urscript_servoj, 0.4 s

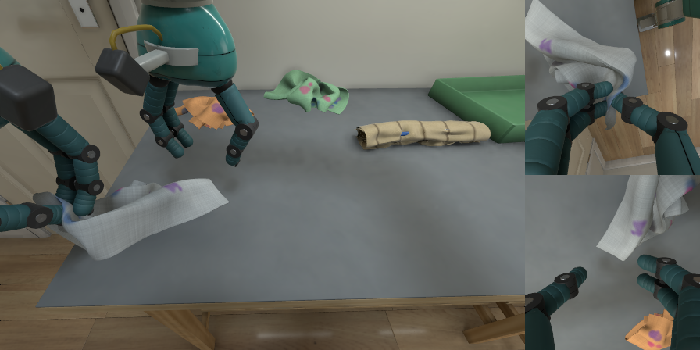R joints 80 18 -69 87 73 -90 10, 407 71 97, 2 4 -100, 31 95 5, 54, tips 0 -37 146, 12 35 147, -12 35 147. L joints 97 67 -105 133 -100 62 -109, 311 187 101, 1 0 -100, -96 28 -1, 0, tips 0 6 142, 12 -8 145, -12 -7 144. Torso joints 487. Base. Head 0 45. Camera 189 0 266, 71 0 -71, 0 -100 0
servoj([1.3982, 0.3182, -1.2011, 1.5259, 1.2726, -1.5644, 0.1819]) # right
rq_move(145) # right
set_thumb([0.000, -0.037, 0.146]) # right
set_index([0.012, 0.035, 0.147]) # right
set_middle([-0.012, 0.035, 0.147]) # right
servoj([1.6936, 1.1618, -1.8364, 2.3297, -1.7470, 1.0796, -1.9089]) # left
rq_move(255) # left
set_thumb([0.000, 0.006, 0.142]) # left
set_index([0.012, -0.008, 0.145]) # left
set_middle([-0.012, -0.007, 0.144]) # left
set_torso([0.487])
set_base([0.000, 0.000, 0.0000])
set_head([-0.0019, 0.7854])

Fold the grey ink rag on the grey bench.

servoj([1.3943, 0.2966, -1.1948, 1.5182, 1.2613, -1.5715, 0.2827]) # right
rq_move(146) # right
set_index([0.012, 0.034, 0.147]) # right
servoj([1.7011, 1.1831, -1.8402, 2.3314, -1.7261, 1.0785, -1.9886]) # left
set_thumb([0.000, -0.007, 0.135]) # left
set_index([0.012, 0.003, 0.140]) # left
set_middle([-0.012, 0.003, 0.140]) # left
set_head([-0.0048, 0.7836])
